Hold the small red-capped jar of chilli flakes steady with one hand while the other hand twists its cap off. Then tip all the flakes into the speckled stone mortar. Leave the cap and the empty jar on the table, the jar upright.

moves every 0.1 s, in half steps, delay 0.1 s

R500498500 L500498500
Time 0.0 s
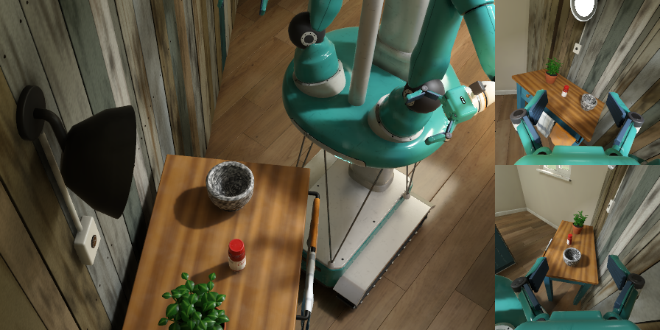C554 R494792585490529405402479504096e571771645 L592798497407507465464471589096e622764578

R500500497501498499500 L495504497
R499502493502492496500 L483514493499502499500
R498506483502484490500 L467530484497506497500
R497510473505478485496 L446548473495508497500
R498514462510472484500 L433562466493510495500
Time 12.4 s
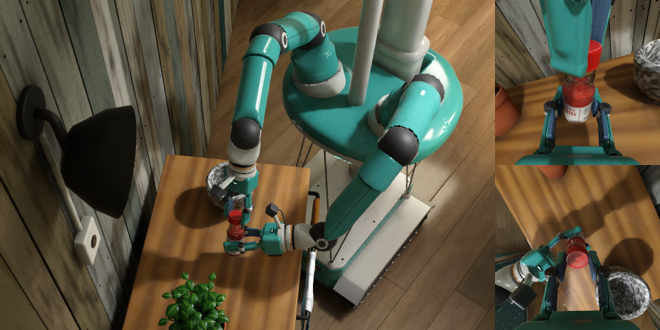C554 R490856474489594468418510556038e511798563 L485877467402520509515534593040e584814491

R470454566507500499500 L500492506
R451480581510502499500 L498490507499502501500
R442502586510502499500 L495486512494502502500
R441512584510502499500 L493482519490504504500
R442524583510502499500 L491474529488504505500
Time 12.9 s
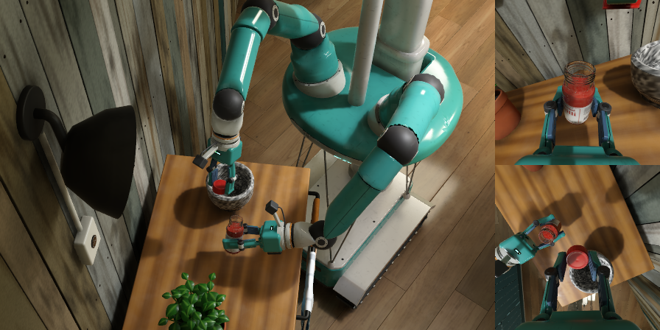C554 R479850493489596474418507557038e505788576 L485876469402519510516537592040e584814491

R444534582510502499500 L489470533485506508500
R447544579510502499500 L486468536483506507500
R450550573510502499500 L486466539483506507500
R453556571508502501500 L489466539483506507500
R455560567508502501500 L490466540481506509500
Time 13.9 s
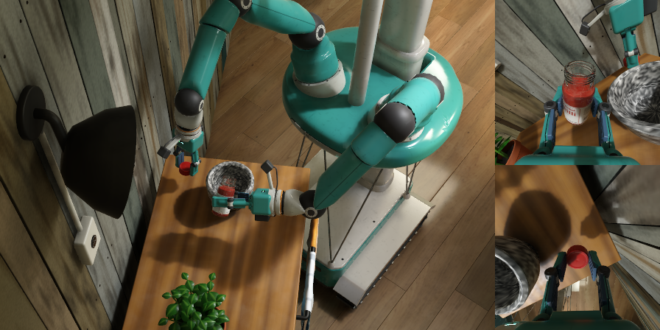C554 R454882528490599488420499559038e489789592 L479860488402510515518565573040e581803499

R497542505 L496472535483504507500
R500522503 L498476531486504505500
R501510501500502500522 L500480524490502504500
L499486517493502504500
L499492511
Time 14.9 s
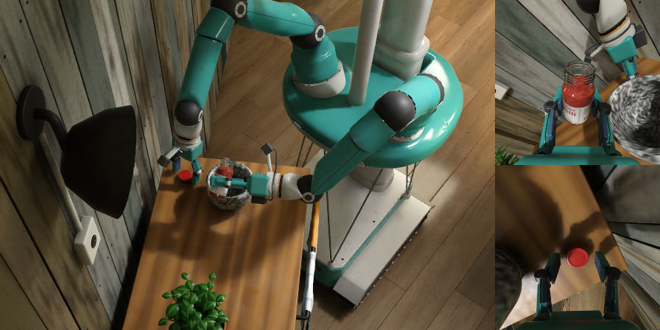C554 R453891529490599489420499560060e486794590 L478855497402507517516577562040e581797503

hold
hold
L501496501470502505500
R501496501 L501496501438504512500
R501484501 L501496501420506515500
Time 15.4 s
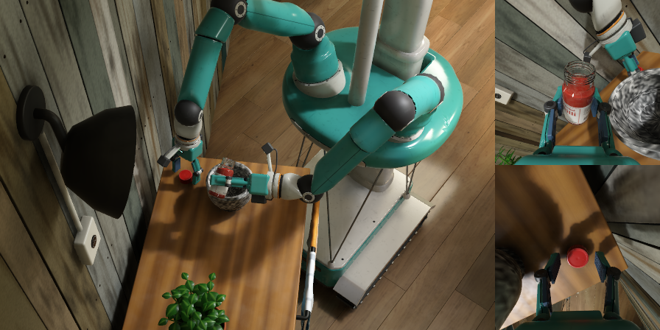C554 R453891529490599489420499560060e486793590 L478854497402507517515585550040e581797503

R501466501 L501496501413506516500
R501436501 L501496501410506516500
R501414501 L501496501414506515500
R501404501 L501496501433504511500
R503408500 L503496503453502510500
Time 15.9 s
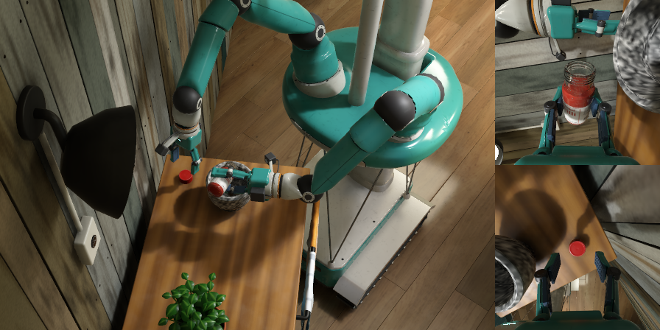C554 R453874529489599488420499560060e490787594 L478854497402507517502595470040e581797504

R501430501 L501496504461502508500
R501454501 L501496504464502505500
R500478500 L502496506466502506500
R500492500 L502494509464504508500
L502492511463504506500
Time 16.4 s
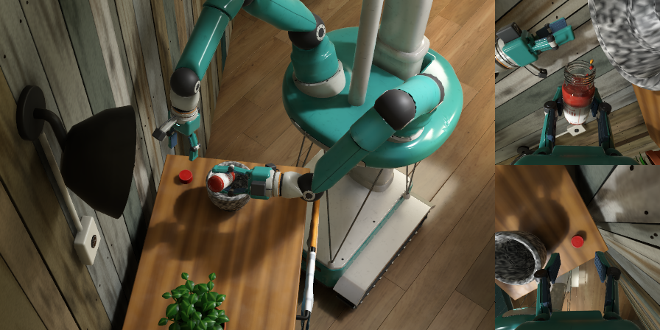C554 R453863529490599488420499560060e492784596 L478854498402507517495580440040e581797504

L503490516463502506500
L505490517466502506500
L505490517466502506500
L503490516464502508500
L503490516463504506500
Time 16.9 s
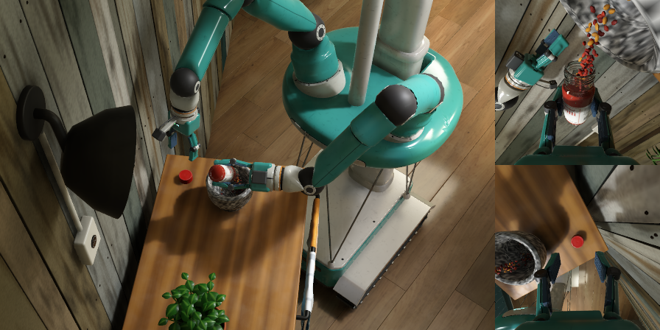C554 R453863529490599489420499560060e492784596 L479853502402507517490558419040e581794506

L503490516463504506500
L503490516466502506500
L505490517466502506500
L503490516466502506500
L504494510479502503500
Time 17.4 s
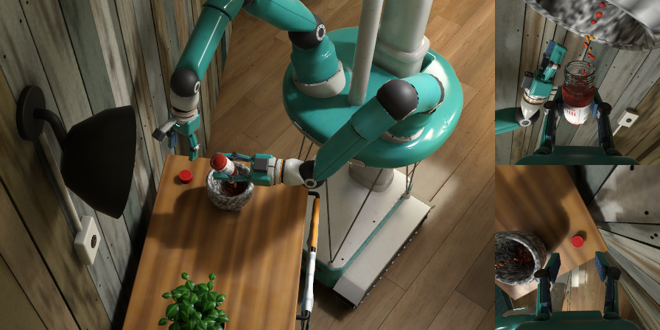C554 R453863529490599489420499560060e492784596 L479851506402507517485527405040e582792507

L501496504
hold
hold
hold
hold
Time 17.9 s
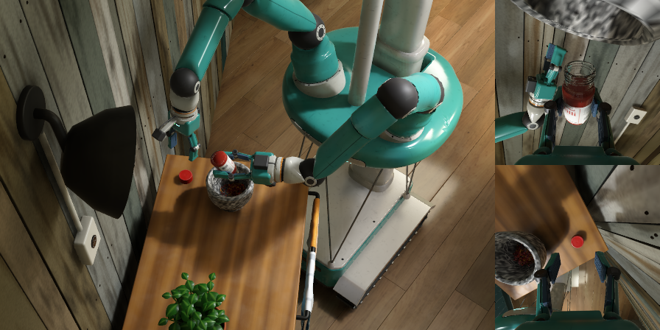C554 R453863529490599489420499560060e492784596 L479851506402508517485521403040e582791508

hold
L501496501544496493500
L501496501589494486500
L501496501607492483500
L500496500609492481500
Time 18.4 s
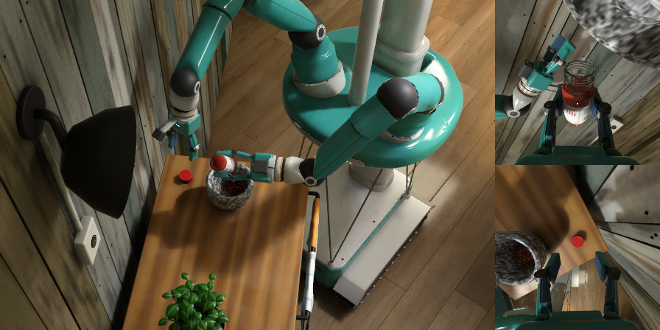C554 R453863529490599489420499560060e492784596 L479851506402507517490559420040e582791508

L501496501609494481500
L501496501609494481500
L501498501609492481500
L501498501608492480500
L501496501609494481500
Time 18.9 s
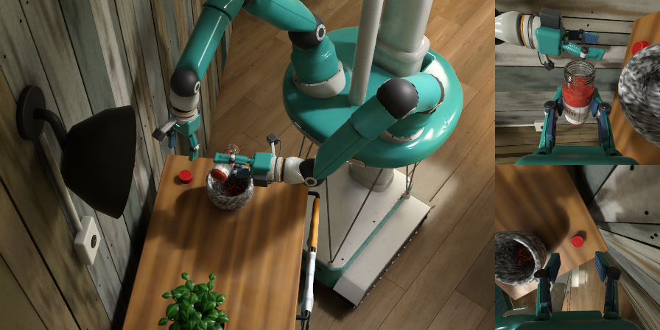C554 R453863529490599489420499560060e492784596 L479851506402507517508599508040e582792508

L503494500603494481500
L507494502569494487500
L515490505533496492500
L528484510522496491500
L539484514528496489500
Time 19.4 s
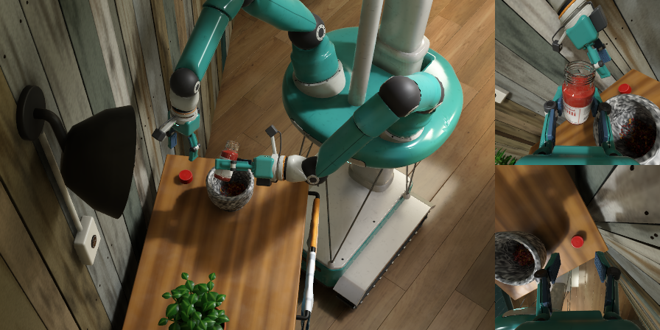C554 R453863529490599489420499560060e492784596 L481850507402508517517573566040e583790508

L544488517532496488500
L547496517532494488500
L547506517532494488500
L549516516533494486500
L549528516533496486500
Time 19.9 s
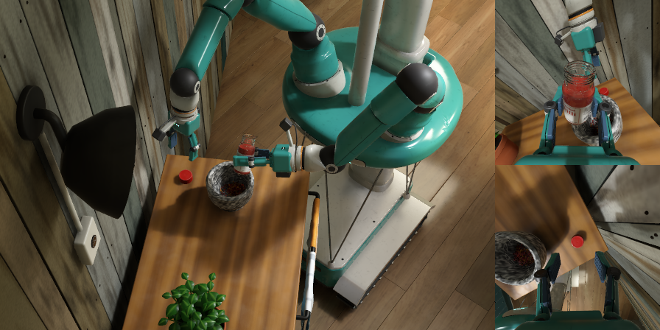C554 R453863529490599489420499560060e492784596 L494849511402515515520548586040e592783511

L547536517533496486500
L546548516533494486500
L546560516533494486500
L546574516531496486500
L542584514529496488500
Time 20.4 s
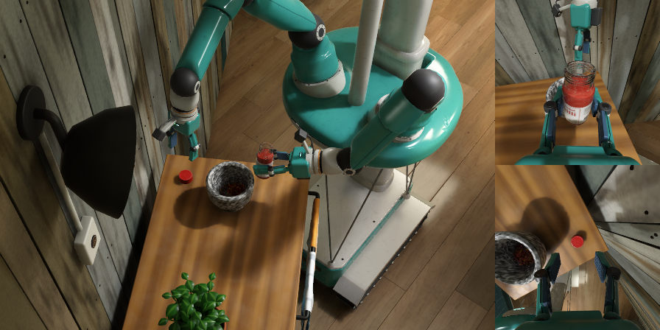C554 R453863529490599489420499560060e492784596 L506863515404522515519516597040e596785508

L532588512523496490500
L521586508516498494500
L511566504
L504544502501500499500
L503522503
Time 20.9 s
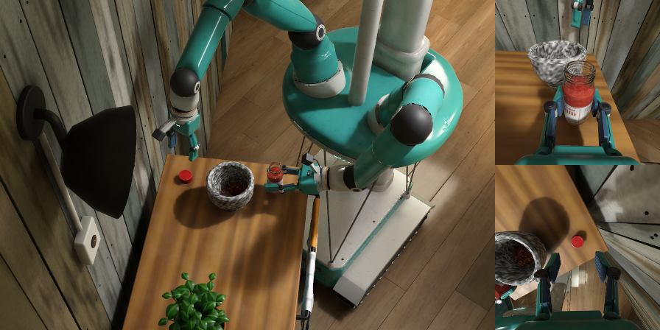C554 R453863529490599489420499560060e492784596 L512884517405525517518500598040e590801496

L503510503500498500528
L501502501
hold
hold
hold
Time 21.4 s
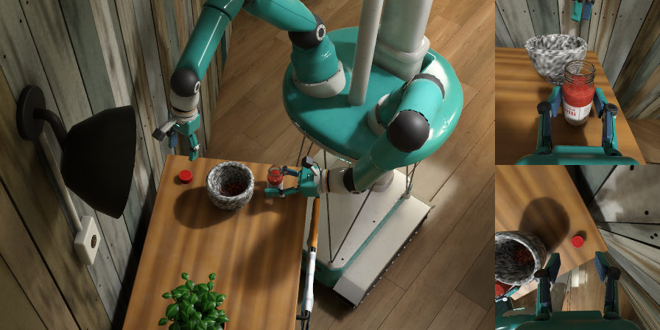C554 R453863529490599489420499560060e492784596 L512887517405525516517500599061e589804494

hold
hold
hold
L510486499
L521470497500500497500
L537446494499502496503
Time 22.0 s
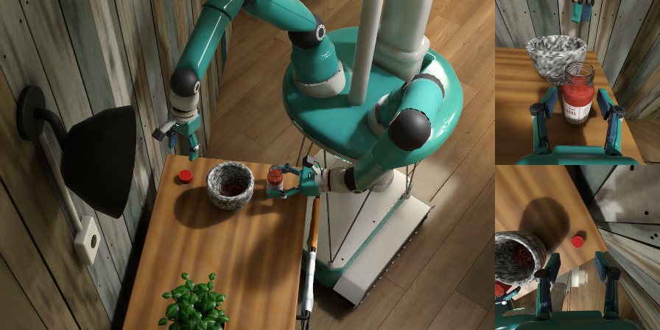C554 R453863529490599489420499560060e492784596 L514885517405526516517500599068e589803495

L549426492498502491514
L546416494496500480500
L536416498495500470523
L527422500495502464500
L524432497495502464506
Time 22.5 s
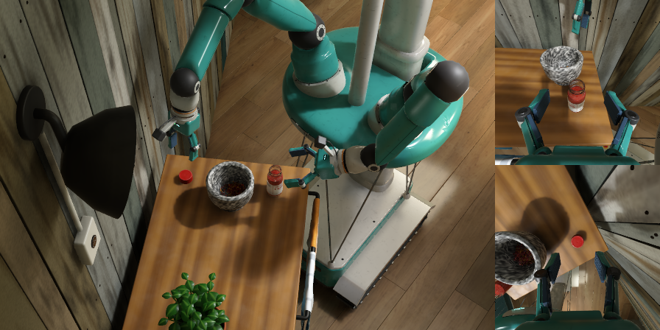C554 R453863529490599489420499560060e492784596 L524866516411542516517500598093e608781510

L519448494495500473500
L512466495497498484500
L504484499499500493500
L500494500500500497500
hold
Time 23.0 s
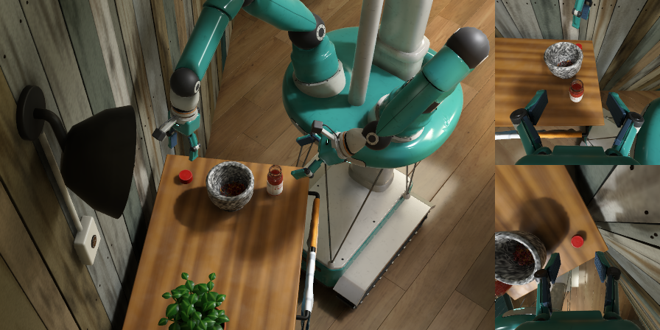C554 R453863529490599489420499560060e492784596 L528856515419557514517500598096e620771526

hold
hold
hold
hold
hold
